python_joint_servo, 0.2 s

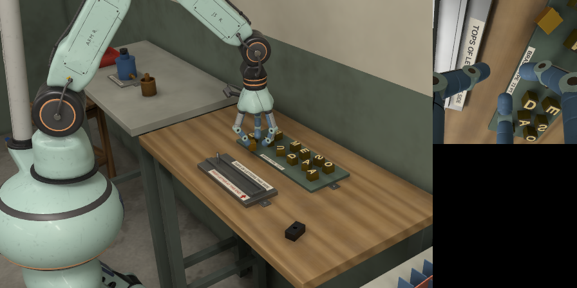R joints 22 22 108 4 44 -14, 416 -175 84, -2 0 -100, 98 -18 -1, 36, tips 0 -26 146, 22 13 146, -22 13 147. Torso joints 269. Base. Camera -289 -1203 756, 43 76 -48, 85 -53 -8
arm.servo_j([0.385, 0.378, 1.878, 0.070, 0.768, -0.252])
arm.gripper.move(0.036)
arm.move_thumb(0.000, -0.026, 0.146)
arm.move_index(0.022, 0.013, 0.146)
arm.move_middle(-0.022, 0.013, 0.147)
torso.move(0.269)
base.move(0.000, 0.000, 0.000)

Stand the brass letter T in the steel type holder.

arm.servo_j([0.343, 0.383, 1.866, 0.074, 0.772, -0.283])
arm.gripper.move(0.038)
arm.move_thumb(0.000, -0.027, 0.146)
arm.move_index(0.024, 0.014, 0.146)
arm.move_middle(-0.023, 0.014, 0.147)
